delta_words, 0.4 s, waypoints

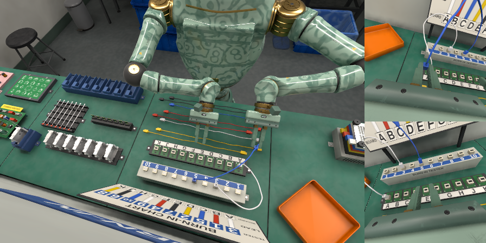R 11 702 326, -20 58 -79, -97 0 25, 21. L 218 666 284, -21 58 -78, -97 0 26, 13. Base. Camera 818, -8 86 51, 100 9 0

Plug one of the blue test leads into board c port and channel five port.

R left 70 up 18 away 57 tipaway 0 L left 82 down 39 away 14 tipaway 0 close 13
